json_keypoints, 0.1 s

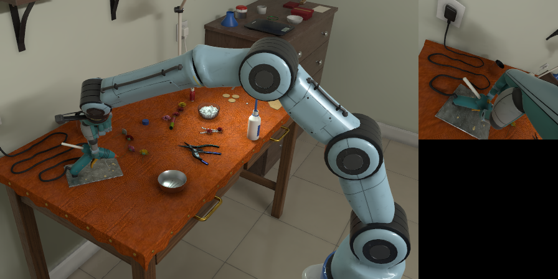R 722 656 80, 0 -3 -100, 99 17 0, 10, tips 18 35 148, 19 71 149, 8 54 74, -12 51 67, -26 49 61. Camera -360 583 803, 81 -21 -54, -22 -97 4
{"arm": {"points": [721.1, 660.0, 200.3, 707.0, 653.6, 80.4, 736.3, 658.7, 80.4], "thumb": [18.1, 34.9, 147.6], "index": [18.7, 71.1, 149.3], "middle": [7.8, 53.8, 74.5], "ring": [-12.0, 51.0, 66.6], "little": [-26.0, 49.5, 60.6]}}

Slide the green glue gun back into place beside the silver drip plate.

{"arm": {"points": [721.1, 660.2, 200.2, 711.8, 654.6, 80.3, 731.5, 658.1, 80.2], "thumb": [18.1, 33.9, 147.6], "index": [18.7, 72.1, 149.3], "middle": [7.7, 53.5, 75.2], "ring": [-12.2, 51.3, 66.1], "little": [-25.5, 49.5, 60.7]}}
